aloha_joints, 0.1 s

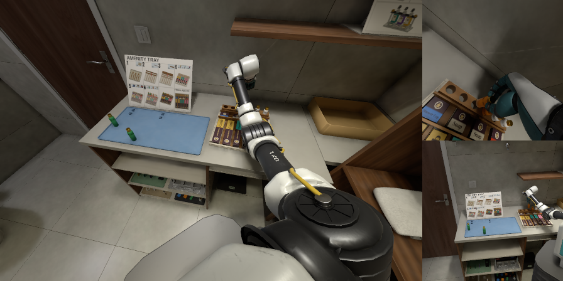R joints 56 31 58 -2 -81 23, 592 -583 153, -4 -9 -100, 71 -71 3, 12, tips 15 32 125, 22 60 124, 4 59 123, -10 40 66, -22 39 59. Torso joints 332. Base. Head -32 47. Camera 83 -47 579, 55 -36 -76, -52 -85 2
[0.982, 0.541, 1.018, -0.026, -1.417, 0.400, 0.13, 0.015, 0.032, 0.125, 0.022, 0.060, 0.124, 0.004, 0.059, 0.123, -0.010, 0.040, 0.066, -0.022, 0.039, 0.059, 0.332, 0.000, 0.000, 0.000, -0.551, 0.815]

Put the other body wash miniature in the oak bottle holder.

[0.953, 0.539, 1.018, -0.023, -1.390, 0.417, 0.00, 0.015, 0.038, 0.124, 0.021, 0.058, 0.124, 0.004, 0.057, 0.122, -0.010, 0.040, 0.065, -0.021, 0.039, 0.059, 0.332, 0.000, 0.000, 0.000, -0.551, 0.816]
